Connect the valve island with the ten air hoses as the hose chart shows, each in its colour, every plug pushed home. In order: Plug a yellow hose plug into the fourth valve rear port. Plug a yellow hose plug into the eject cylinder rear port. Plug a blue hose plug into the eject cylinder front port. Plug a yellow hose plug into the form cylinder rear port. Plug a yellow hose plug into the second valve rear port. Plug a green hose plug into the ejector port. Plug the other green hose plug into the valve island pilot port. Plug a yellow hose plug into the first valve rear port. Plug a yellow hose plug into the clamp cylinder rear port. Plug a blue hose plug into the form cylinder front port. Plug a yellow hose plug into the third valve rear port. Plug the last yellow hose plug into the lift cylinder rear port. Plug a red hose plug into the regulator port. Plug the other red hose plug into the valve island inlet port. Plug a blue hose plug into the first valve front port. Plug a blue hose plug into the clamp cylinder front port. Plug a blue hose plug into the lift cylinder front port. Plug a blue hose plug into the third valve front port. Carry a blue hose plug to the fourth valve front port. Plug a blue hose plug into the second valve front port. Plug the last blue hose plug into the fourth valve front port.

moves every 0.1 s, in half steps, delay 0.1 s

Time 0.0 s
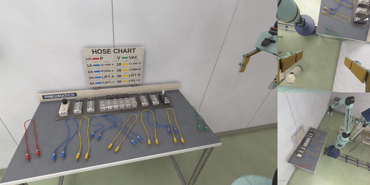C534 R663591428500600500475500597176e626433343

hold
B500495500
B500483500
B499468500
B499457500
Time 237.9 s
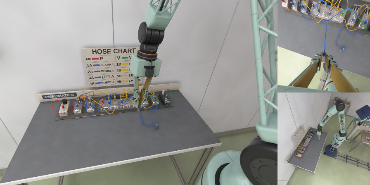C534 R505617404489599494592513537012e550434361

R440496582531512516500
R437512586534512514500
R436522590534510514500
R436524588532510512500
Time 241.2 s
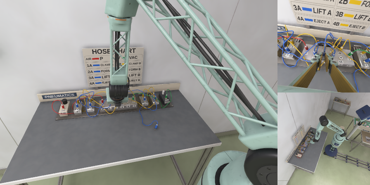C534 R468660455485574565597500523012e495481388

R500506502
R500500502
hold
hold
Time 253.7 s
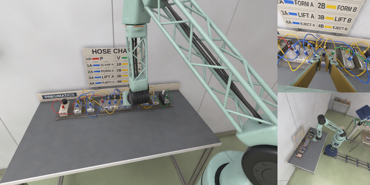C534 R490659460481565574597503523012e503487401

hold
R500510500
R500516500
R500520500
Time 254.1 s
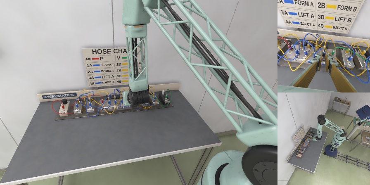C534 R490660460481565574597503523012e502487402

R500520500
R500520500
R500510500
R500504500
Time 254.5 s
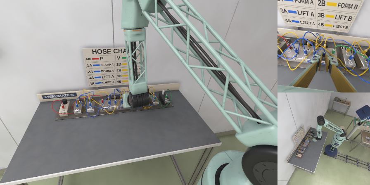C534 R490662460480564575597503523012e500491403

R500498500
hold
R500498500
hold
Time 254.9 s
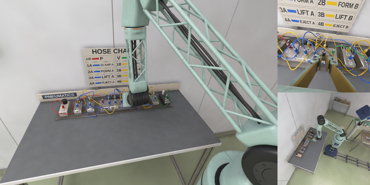C534 R490662460481565573597503523012e502489403

R500498500500502500500
hold
hold
R502498500500500500514
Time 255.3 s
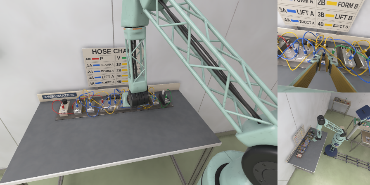C534 R489662460482565573597502522012e501489402

R502498500500500500510
hold
hold
R499498498
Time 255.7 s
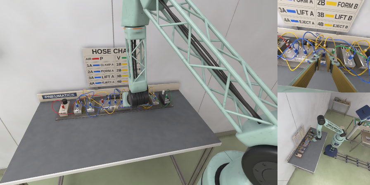C534 R490662460482565573597502522022e502488402

R504484484498500500500
R507466471496500499500
R510444459490500498500
R510430457484500496500
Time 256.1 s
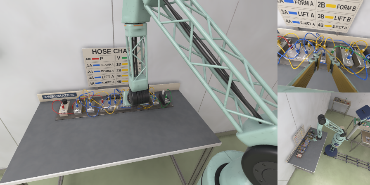C534 R491658457482566573597503522022e503484399

R510422459482500496500
R509420463482500496500
R505420468482500496528
R507416469481500493500
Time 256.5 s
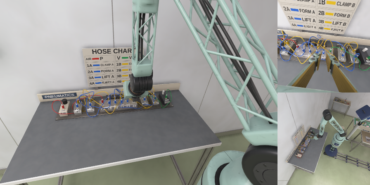C534 R493642448483574565597503522022e515462384

R504420472483498494500
R501440478486498497500
R501464488490500500500
R499486496
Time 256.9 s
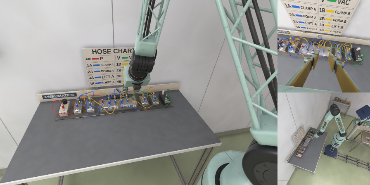C534 R494625442485581557597502523050e530444368

R500496500
hold
hold
hold
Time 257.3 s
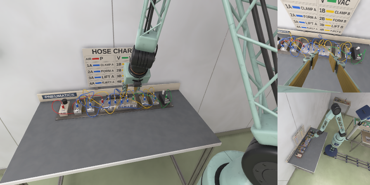C534 R494623441485582555597502522050e532442367

hold
hold
hold
hold
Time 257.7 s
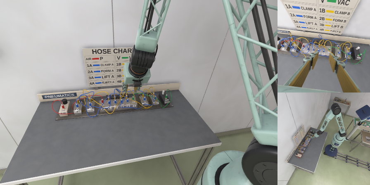C534 R494623441485582555597502522050e533442367

hold
hold
hold
hold
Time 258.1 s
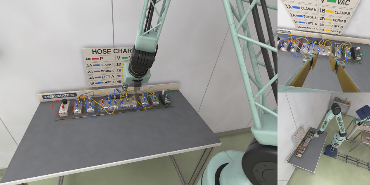C534 R494623441485582555597502522050e532442367

done
